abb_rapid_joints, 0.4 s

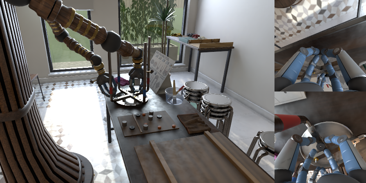R joints -10 58 -84 46 62 -72 -155, 683 183 69, 0 0 -100, -82 -57 0, 47, tips 0 -33 178, 34 0 179, 0 33 178, -34 0 179. L joints 82 53 -135 115 21 -57 -6, 493 219 36, 35 -15 -92, -31 91 -27, 16, tips 0 18 179, 18 0 179, 0 -18 179, -17 0 179. Torso joints 501. Base. Camera 301 -1199 685, 24 88 -40, 96 -26 1
T_ROB_R: MoveAbsJ [-10.0,58.0,-83.9,46.5,62.2,-72.4,-155.5], vmax, fine, tool0;
T_ROB_R: g_MoveTo 47.3;
T_ROB_R: Set_thumb [0.0,-33.5,178.5];
T_ROB_R: Set_index [33.9,-0.1,178.5];
T_ROB_R: Set_middle [0.0,33.4,178.3];
T_ROB_R: Set_ring [-33.9,0.1,179.0];
T_ROB_L: MoveAbsJ [81.8,53.1,-135.0,115.3,21.2,-57.0,-6.2], vmax, fine, tool0;
T_ROB_L: g_MoveTo 15.7;
T_ROB_L: Set_thumb [0.0,17.6,178.7];
T_ROB_L: Set_index [17.6,0.2,179.0];
T_ROB_L: Set_middle [0.2,-17.7,178.8];
T_ROB_L: Set_ring [-17.5,-0.3,178.9];
Set_torso [500.8];
Set_base [0.0,0.0,0.0];

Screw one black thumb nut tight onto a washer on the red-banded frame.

T_ROB_R: MoveAbsJ [-9.5,58.0,-83.8,47.2,62.0,-72.7,-155.0], vmax, fine, tool0;
T_ROB_R: g_MoveTo 47.5;
T_ROB_R: Set_thumb [0.0,-33.0,178.4];
T_ROB_R: Set_index [34.0,-0.1,178.5];
T_ROB_R: Set_middle [0.1,33.5,178.3];
T_ROB_R: Set_ring [-33.8,0.1,178.6];
T_ROB_L: MoveAbsJ [81.5,52.9,-134.9,114.7,21.7,-57.0,-6.4], vmax, fine, tool0;
T_ROB_L: g_MoveTo 17.2;
T_ROB_L: Set_thumb [0.0,17.9,179.5];
T_ROB_L: Set_index [17.5,0.2,179.4];
T_ROB_L: Set_middle [-0.2,-19.3,179.7];
T_ROB_L: Set_ring [-20.6,1.3,180.4];
Set_base [-0.1,0.0,0.0];
